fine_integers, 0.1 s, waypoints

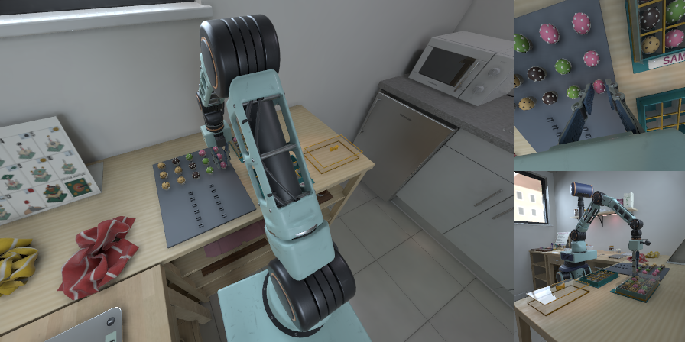R 565 46 48, 1 -1 -100, 10 -99 1, 27. Base. Camera -6 107 626, 62 -23 -75, -35 -93 0
56545,4557,4756,31264,1640,129,2732,0,0,0

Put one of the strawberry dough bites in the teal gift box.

55803,3447,7556,31237,1475,76,2602,7,0,1
